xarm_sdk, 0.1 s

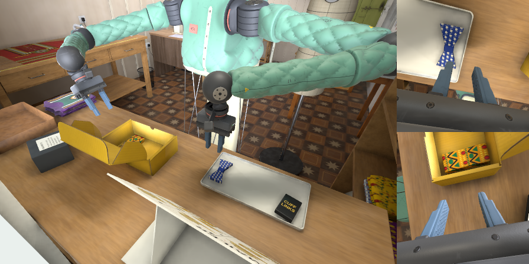R 729 -15 988, -9 46 -88, 98 19 0, 50. L 593 431 955, 1 0 -100, 16 -99 0, 33. Base. Camera 1024 727 1390, -62 -52 -59, -65 76 0
right.set_servo_cartesian([728.8, -15.2, 988.4, -180.0, -28.3, 101.2])
right.set_gripper_position(390)
left.set_servo_cartesian([592.9, 431.4, 954.8, 179.9, -0.3, 9.4])
left.set_gripper_position(252)
base.move(0.0, 0.0, 0.0)

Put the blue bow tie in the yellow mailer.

right.set_servo_cartesian([729.1, -15.2, 988.1, -179.9, -28.3, 101.2])
left.set_servo_cartesian([580.9, 451.5, 932.5, 179.8, -0.3, 9.2])
base.move(0.0, 0.1, 0.0)
